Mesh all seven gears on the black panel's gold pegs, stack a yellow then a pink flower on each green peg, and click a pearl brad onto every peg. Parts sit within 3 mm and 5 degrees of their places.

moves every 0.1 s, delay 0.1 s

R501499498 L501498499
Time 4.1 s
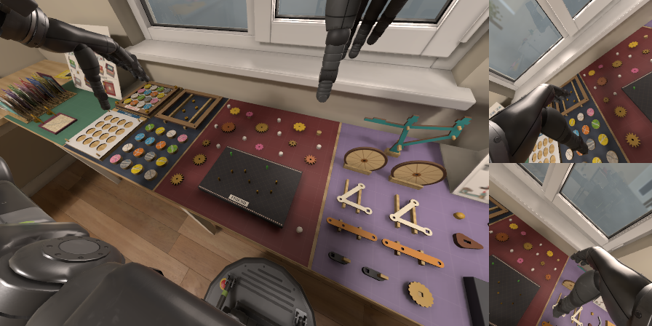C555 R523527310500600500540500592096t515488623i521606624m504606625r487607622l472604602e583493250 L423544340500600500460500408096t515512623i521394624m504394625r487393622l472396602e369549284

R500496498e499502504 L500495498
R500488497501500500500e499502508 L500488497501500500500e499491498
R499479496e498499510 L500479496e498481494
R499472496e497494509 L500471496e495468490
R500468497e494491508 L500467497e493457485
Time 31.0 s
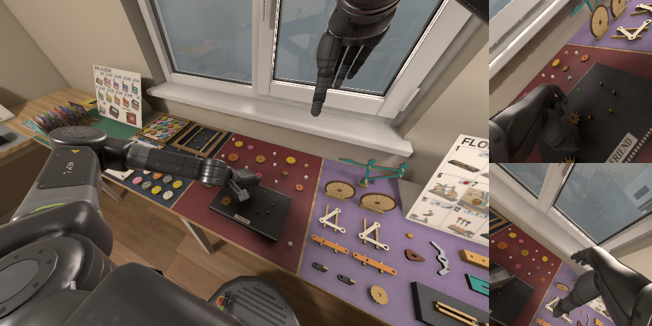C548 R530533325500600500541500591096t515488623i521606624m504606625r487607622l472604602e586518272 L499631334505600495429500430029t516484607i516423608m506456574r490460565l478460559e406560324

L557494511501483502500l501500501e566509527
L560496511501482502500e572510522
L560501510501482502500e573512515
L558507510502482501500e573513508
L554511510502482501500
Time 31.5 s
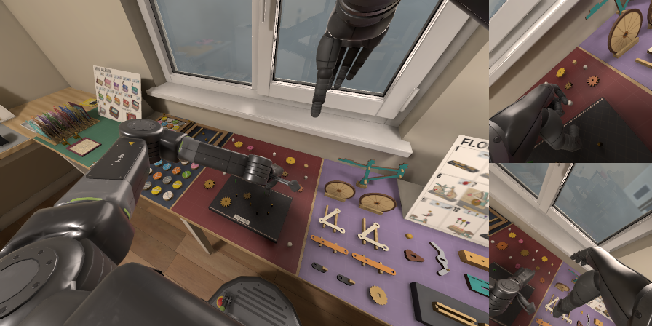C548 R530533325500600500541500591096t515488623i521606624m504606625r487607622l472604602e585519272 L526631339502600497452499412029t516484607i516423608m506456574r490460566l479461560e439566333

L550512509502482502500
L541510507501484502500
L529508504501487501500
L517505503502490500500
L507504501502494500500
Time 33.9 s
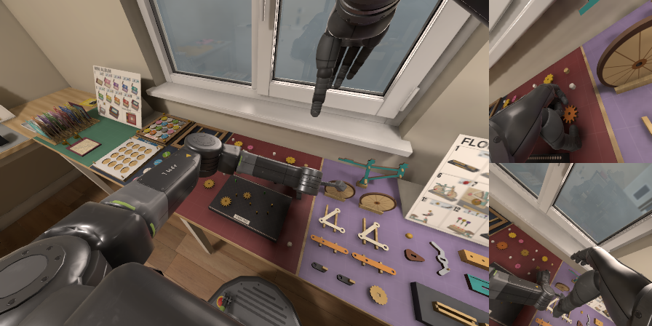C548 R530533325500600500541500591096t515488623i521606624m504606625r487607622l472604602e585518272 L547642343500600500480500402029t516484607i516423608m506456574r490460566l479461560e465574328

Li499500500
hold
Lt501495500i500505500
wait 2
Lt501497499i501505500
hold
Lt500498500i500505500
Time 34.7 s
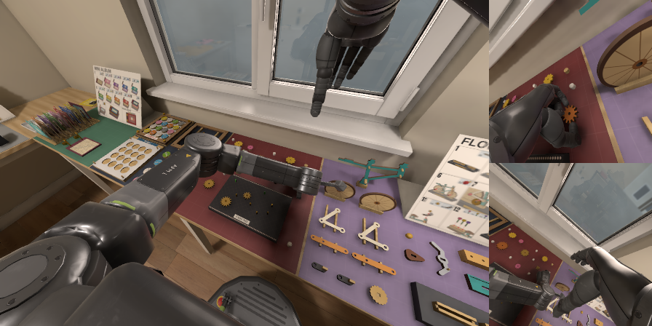C548 R530533325500600500541500591096t515488623i521606624m504606625r487607622l472604602e585518272 L547642343500600500480500402021t517478606i517428607m506456574r490460566l479461560e465574328

hold
Li500500501
Li500502500m500500499l500500499
Lt500498499i500504499m500500497r500500497l500500497
L500498499
L500493499t501496499i501505499m500500497r500500497
L495487496500501500500m500500497r500500497l501499498
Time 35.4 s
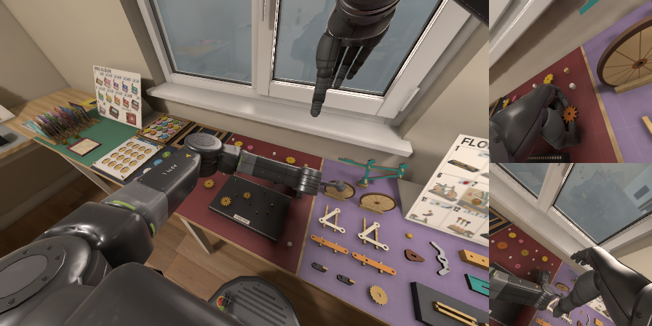C548 R530533325500600500541500591096t515488623i521606624m504606625r487607622l472604602e585518272 L547642343500600500480500402018t517477606i517431608m506456571r490460563l479461557e465574328

L487482491500503500500t500496499m500500497l501499498
L474480484500506500500m500500497r500500497l501499498
L463478477500508500500m500500497r500499497l500500498e463486509
L455480471500509500500e456486508
L452483468500509500500m500500497l500500498e455488505
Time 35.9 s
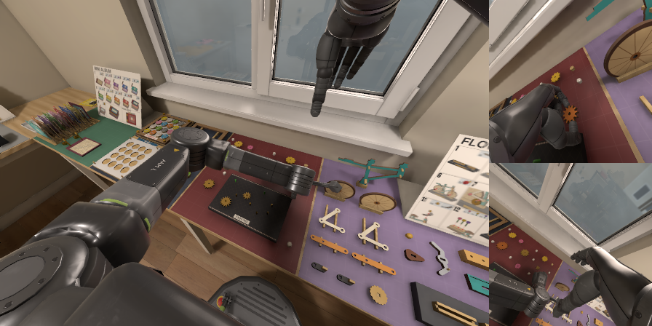C548 R530533325500600500541500591096t515488623i521606624m504606625r487607622l472604602e585518272 L535633336500600500471500404018t517477607i517431608m506456567r490460559l479460554e450568332

L450488467500509501500e454493502
L449493467500509501500m500499498r500499499l500499499e453495498
L452499468499509501500e455497495
L456501470499509501500e458498493
L464502476499508501500e465499493
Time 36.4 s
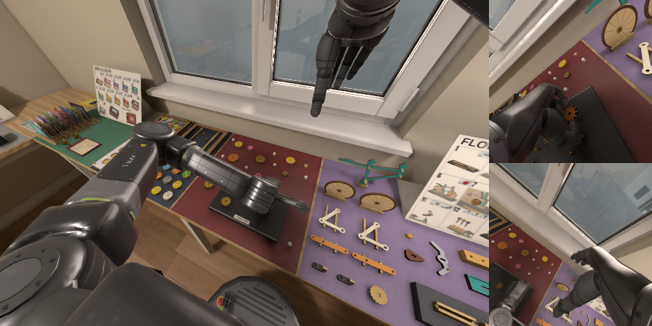C548 R530533325500600500541500591096t515488623i521606624m504606625r487607622l472604602e585519272 L512630321500600500457500410018t517477607i517431608m506455564r490459558l478459552e428566331

L474502482500507500500e473499493
L485502489500505500500e483500495
L494503494
L499503498
hold
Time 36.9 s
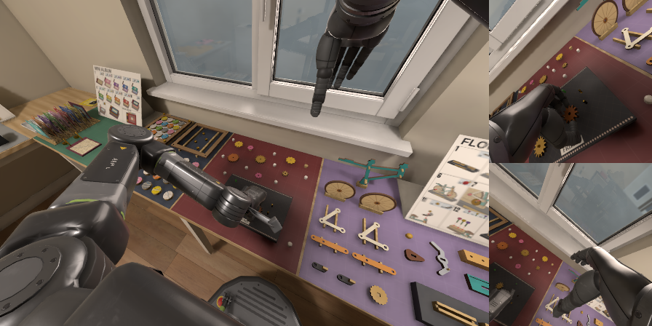C548 R530533325500600500541500591096t515488623i521606624m504606625r487607622l472604602e585518272 L502631315500600500449500414019t517477607i517431608m506455564r490459558l478459552e421566329

hold
hold
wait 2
L501499498
hold
hold
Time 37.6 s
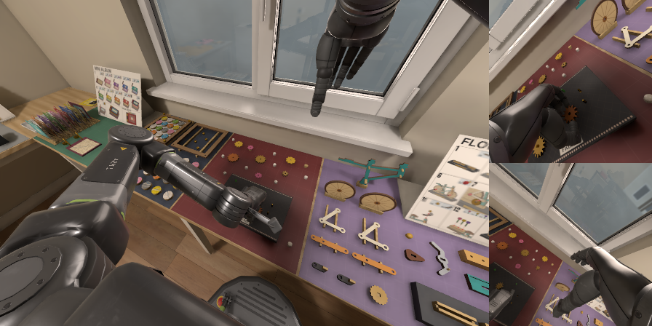C548 R530533325500600500541500591096t515488623i521606624m504606625r487607622l472604602e585518272 L502631315500600500450500414019t517477607i517431608m506455564r490459558l478459552e421567329

L501499499
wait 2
L501501500500501500500
L501503500
L500504500500501500500
L500504500
L500503500
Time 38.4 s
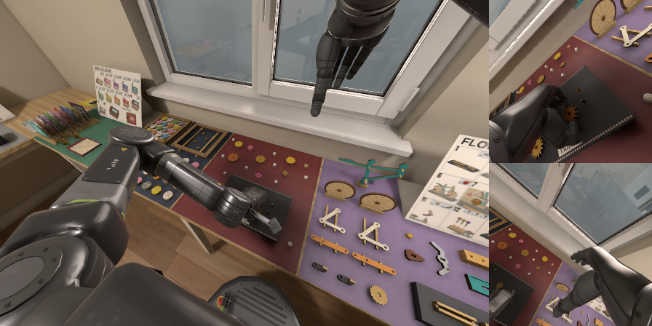C548 R530533325500600500541500591096t515488623i521606624m504606625r487607622l472604602e585518272 L502633315500600500448500414019t517477607i517431608m506455564r490459558l478459552e420567329

L500503499
hold
hold
L501499499
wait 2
L500503499
